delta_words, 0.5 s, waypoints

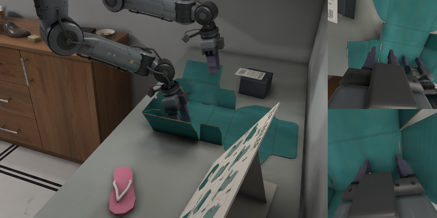R 71 651 969, 33 94 -12, -33 0 -94, 75. L 193 507 1123, 21 97 -9, -36 0 -93, 36. Base. Camera 670, 0 52 85, 100 0 0

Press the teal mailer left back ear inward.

R left 8 down 16 near 3 ccw 1 tipleft 1 open 1 L right 65 down 69 near 23 tipaway 6 tipleft 14 B500500500
